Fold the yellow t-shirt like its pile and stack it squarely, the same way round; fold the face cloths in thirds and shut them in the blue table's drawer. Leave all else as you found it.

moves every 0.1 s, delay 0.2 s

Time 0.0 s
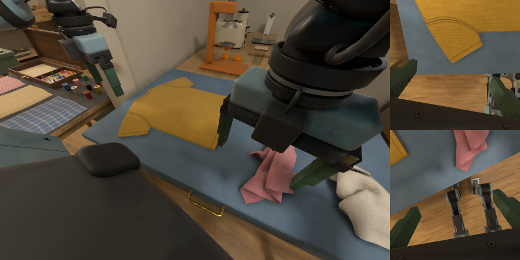C547 R523549277501600500578499438110e587515238 L437551339499600500578500437110e374511296 E539547

hold
E492499
E471497
E440494
E408491
E380489
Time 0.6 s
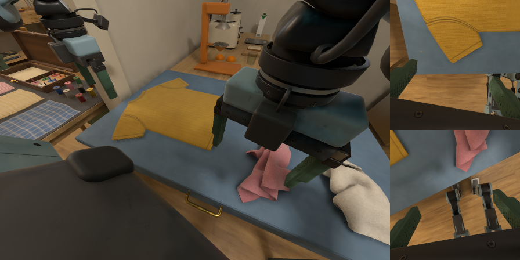C547 R521549278501600500580499441110e587515242 L433552336499600499580500440110e371511292 E537547

E360487
E350486
E351485
E363487
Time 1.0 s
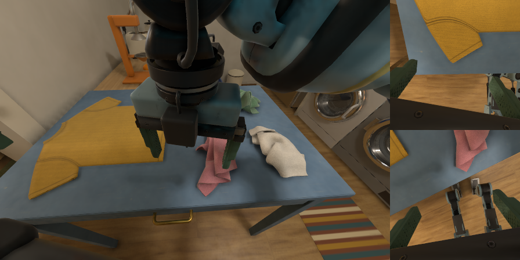C544 R493550281501600500600499492110e567516285 L387553284500600499600500491110e358512214 E505544

E385489
E415492
E450495
hold
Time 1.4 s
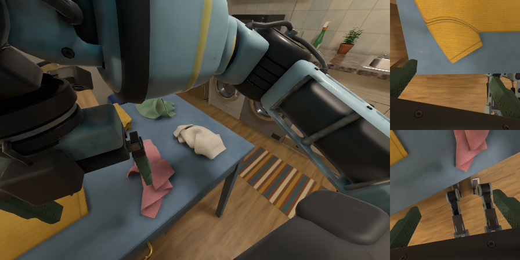C541 R467551270500600500590499543110e530517311 L374554219500600499590500543110e385513144 E475541

hold
hold
hold
hold
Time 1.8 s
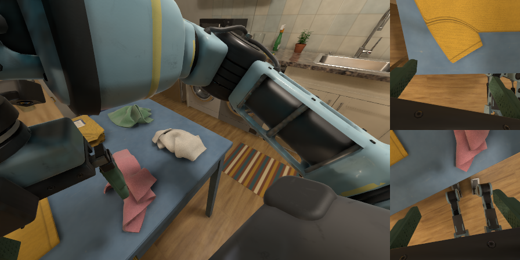C540 R460552263500600501581499558110e515517315 L378554197500600499582500558110e401513125 E465540

hold
R515502514e521493511
R530504528e539495522
R536505534e544501524
R535505534e548497520
R534505533e549498517
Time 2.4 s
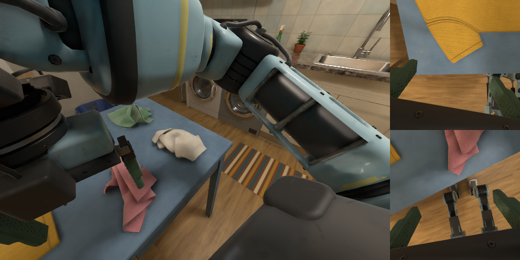C540 R467552269500600501581499558110e523516320 L378554197500600499582500558110e401513125 E465540

R535505533e547505515
R535505533
R535505533
R535505533
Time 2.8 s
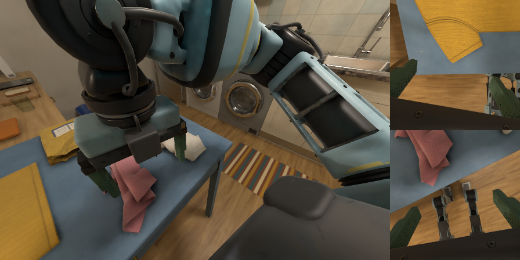C540 R482555284500600500581500558110e544517328 L378554197500600499582500558110e401513125 E465540

R534505533
R534505533e546510500
R535505533500501500500e550502494
R535505533e547505492
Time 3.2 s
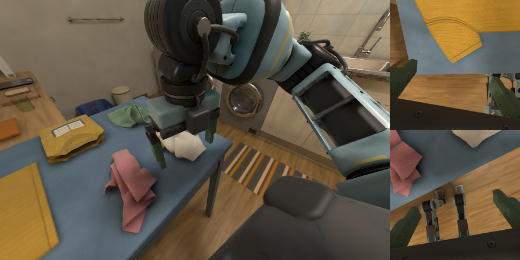C540 R497557299500600500581500558110e565524331 L378554197500600499582500558110e401514125 E465540

R534504533e543509491
R534505533
R535505534
R535505533
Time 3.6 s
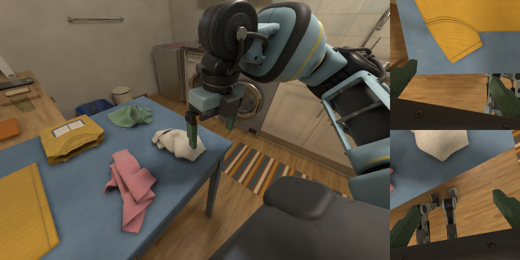C540 R512559314499600500582501558110e586527328 L378554197500600499582500558110e401514125 E465540

R532505531
R520503519
hold
hold
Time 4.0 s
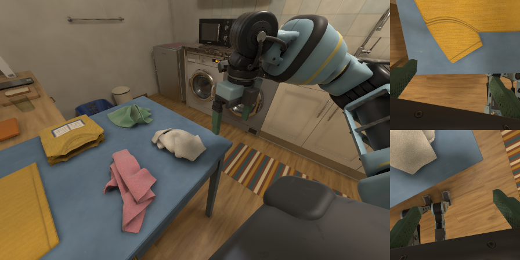C540 R527561328499600500582501558110e600533323 L378554197500600499582500558110e401513125 E465540

hold
hold
hold
R500498500 L500498500
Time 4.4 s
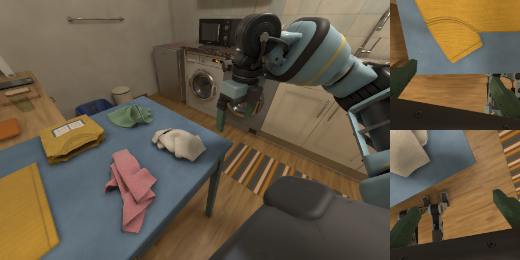C540 R529561330500600500582500558110e602533323 L378554197500600499582500558110e401513125 E465540

R500493500e498500502 L500494500e501494499
R500487500e496498503 L500487500e501487499
R500481500e494496503 L500481500e500483499
R500476500501500500500e493493503 L500476500e500481500
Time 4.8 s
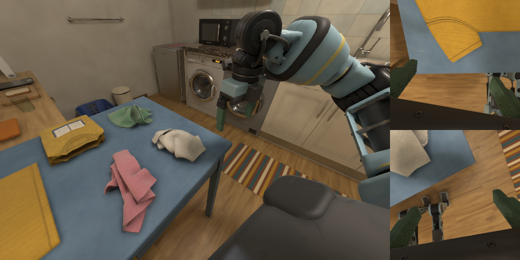C540 R529560330500600500582500558110e601535323 L377553197500600499582500558110e401514125 E465540

R500478500e494491502 L500478500e500482500
R500482500e496490501 L500482499500500500500e500484499
R500483500e498487500 L500483500e500484498
R500481500e499483499 L500481500e500483499
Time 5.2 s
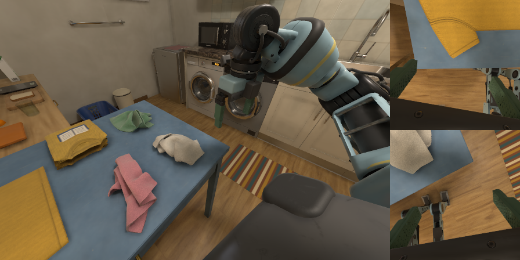C540 R527559332499600501582500558110e597540326 L376552199500600499582500558110e400514127 E465540

R500481500e499482499 L500481500e499484499
R500481500e500481499 L500481500e499483499
R500480500e500480498 L500480500e500481499
R500480500e500480498 L500480500501500501500e500481499
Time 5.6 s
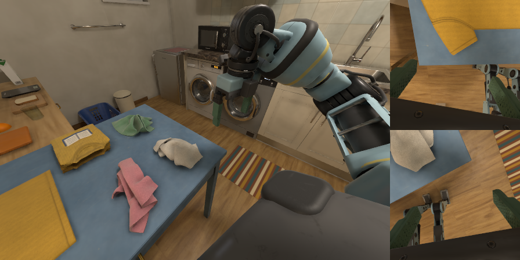C540 R526559334500600501582500558110e595541328 L375552200500600499582500558110e398515129 E465540

R500479500e500479498 L500479501e500480499
R500479500e500479498 L500480500500500500500e499479500
R500480500e500479497 L500479500e499479500
R500480500e501479497 L500479501e499479500
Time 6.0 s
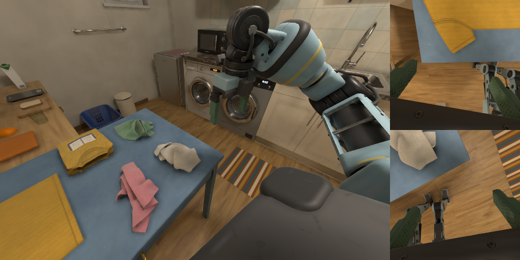C540 R525559336499600501582500558110e593542329 L373552203499600500582501558110e397516131 E465540

R500484500e501480497 L500483501e499480500
R500490501e502484496 L500490500e498484500
R499498501499500500500 L500497500499500499500e498493500
L499501500
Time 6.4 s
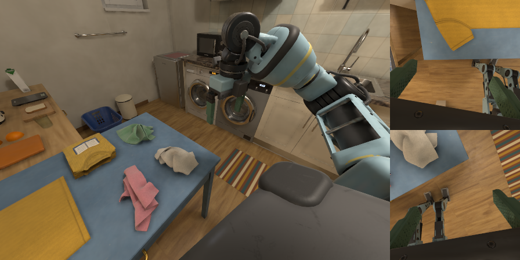C540 R522562339500600501582500558110e591543331 L371554206499600500582501558110e394517134 E465540

hold
L500497500
hold
E502500
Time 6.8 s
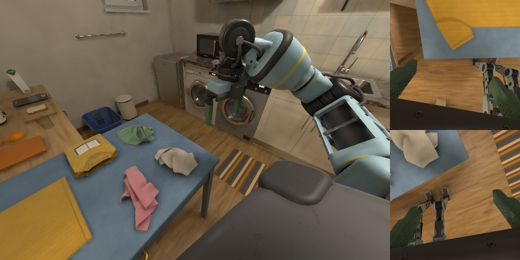C540 R522564340500600500582500558110e591543331 L370556207501600499582500558110e393517135 E465540

E516497
E544492
E578486
E607481
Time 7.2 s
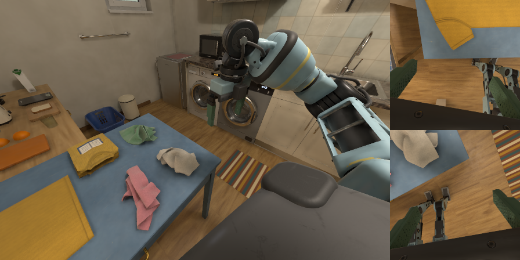C540 R526564339500600500584500555110e595543328 L370556211500600499584500555110e390517139 E467540

E622478
E620479
E600482
E567488
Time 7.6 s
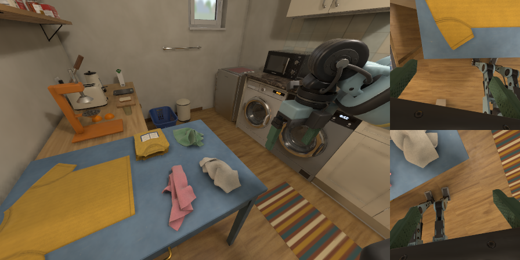C535 R572565316500600500599500513110e629545276 L376558269500600499599500513110e362519195 E493535

hold
hold
hold
hold
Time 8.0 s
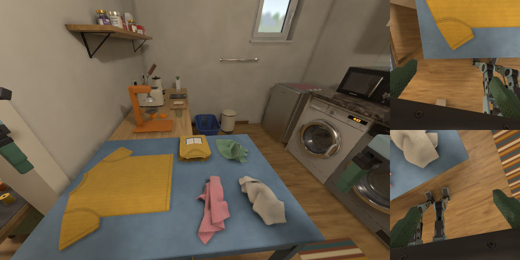C532 R594567291500600500599500484110e638546236 L393559303500600499599500484110e358520236 E510532

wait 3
E501512
E504538
E507572
E511599
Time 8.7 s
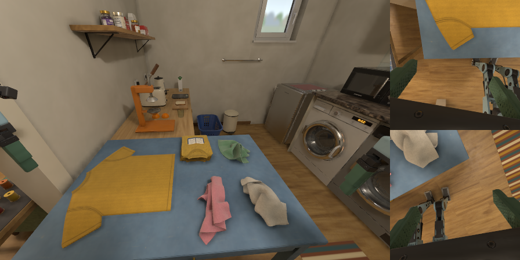C532 R595566291500600500599500483110e638546235 L394559303500600499599500483110e358520237 E510532

E512610
E511602
E508576
hold
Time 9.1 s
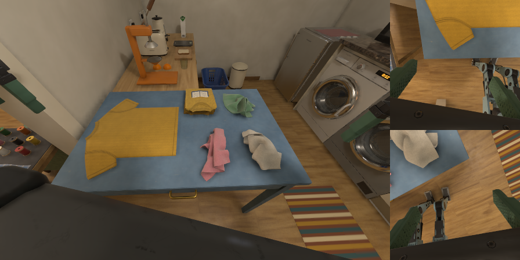C553 R597558291500600500598500479110e638538233 L397551312499600499598500479110e359512247 E512554

hold
hold
hold
hold
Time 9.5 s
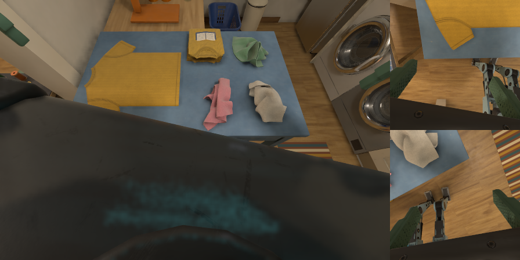C568 R599554292500600500597500476110e638534234 L399547319499600499597500476110e359507255 E514568

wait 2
E507495
E529477
E561450
E593424
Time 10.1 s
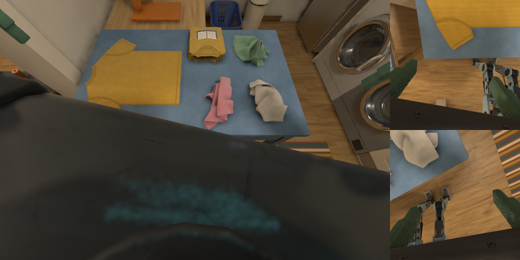C568 R600554290500600500597500474110e638534231 L401547321499600499597500474110e360507258 E515568

E613407
E616405
E600417
E569443
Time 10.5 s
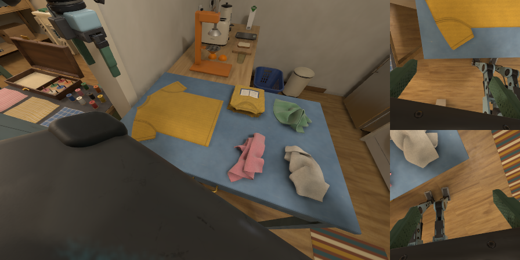C549 R613560243500600500580500439110e626539174 L441552347499600499580500439110e379513304 E537550

hold
hold
hold
hold
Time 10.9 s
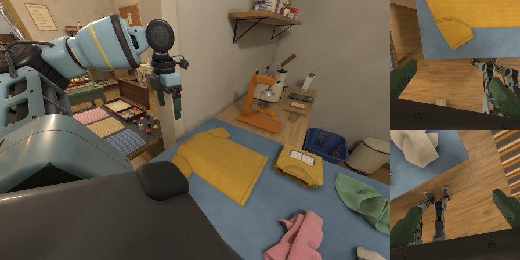C536 R612565207500600500559500419110e605545138 L477558356499600500559500419110e405518333 E554536

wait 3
B500502501
B499506505
R499500500 B498512510
B496518515
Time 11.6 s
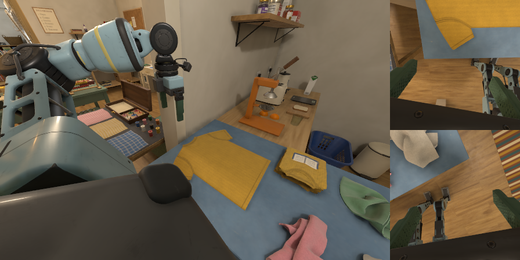C535 R612565205500600500558500418110e603545136 L479558356499600500558500418110e407519334 E555535

B495523519
B495528522
B494531525
B493533527
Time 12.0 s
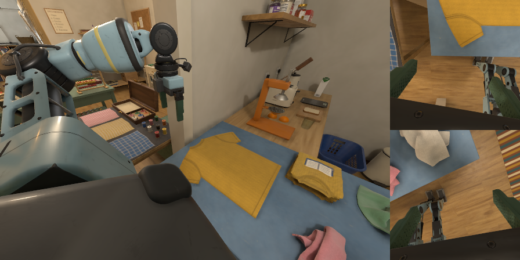C535 R612565205500600501558501418110e603545136 L479558356499600500558500418110e407518334 E555535

B493534528
B493534528
B493533527
B494531525
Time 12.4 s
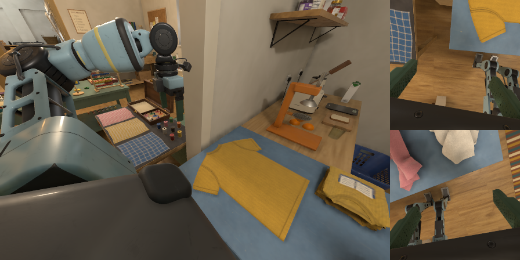C535 R612565205500600500558500418110e603545136 L479558356499600500558500418110e407519334 E555535

B495528523
B495524520
B496519515
B497514511
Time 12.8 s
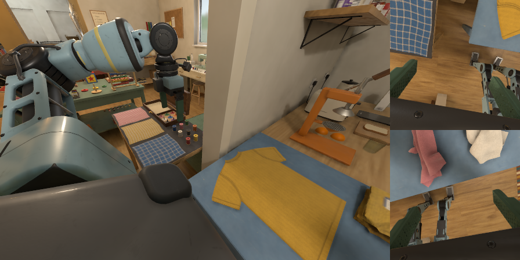C535 R612565205500600500558500418110e604545136 L479558356499600499558500418110e407519334 E555535

B499508506
hold
hold
hold
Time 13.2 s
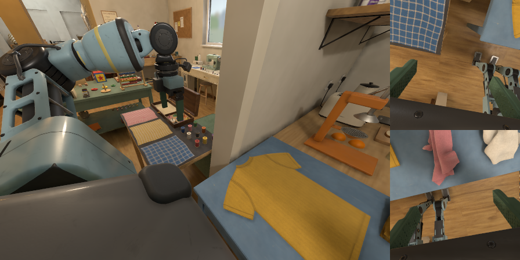C535 R612565205500600500558500418110e604545135 L479558356499600499558500418110e407519334 E555535

hold
hold
hold
hold
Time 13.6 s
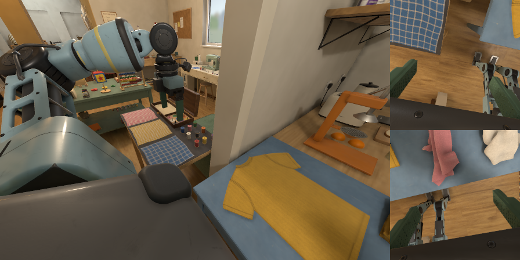C535 R612565205500600500558500418110e603545136 L479558356499600500558500418110e407519334 E555535

hold
E495501
E476506
E445513
E412522
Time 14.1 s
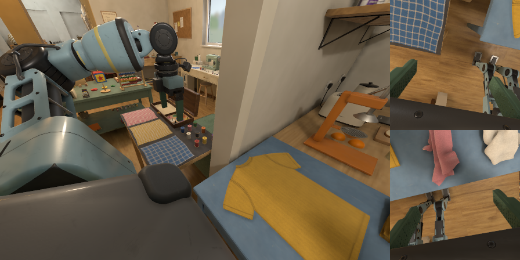C535 R612565206500600500558500419110e604545136 L478558356499600500558500419110e406519334 E555535

E385529
E371532
E372532
E388528
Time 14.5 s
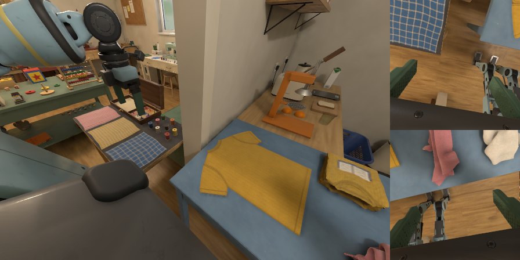C540 R613564243500600500581500441110e627543174 L439556344499600499581500441110e378517300 E536540

E417521
E452512
hold
hold
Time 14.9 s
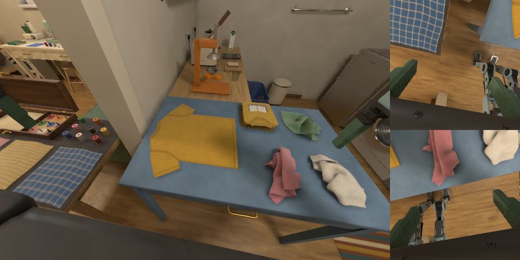C547 R592561297500600500599500488110e637540244 L390553301500600499599500488110e358514233 E507547

hold
hold
hold
hold
hold
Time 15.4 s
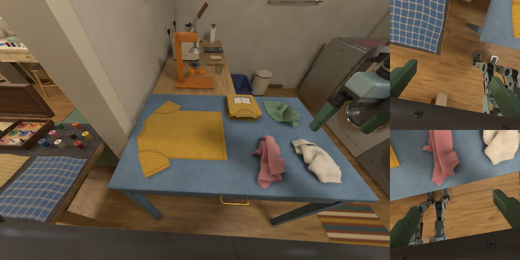C548 R586560304500600500600500495110e636540255 L385553293500600499600500495110e358514222 E503548

L500501500
L500503500500500499500
L500506500500500497500
L500510501500501496500
L501512502500501496500
L504515502501501495500e494520502
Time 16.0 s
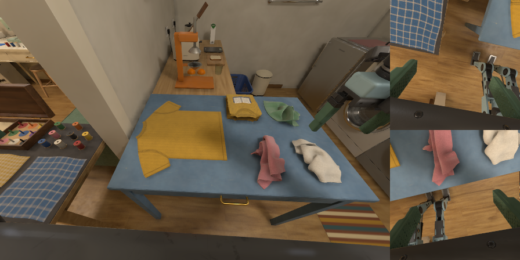C548 R586560304500600500600500495110e636540255 L385555293503600499600497495110e357515222 E503548

L506517503501502493500e493526503
L509519505500503492500e494527507
L512521507500504493500e495528510
L517522509501506493500e496529512
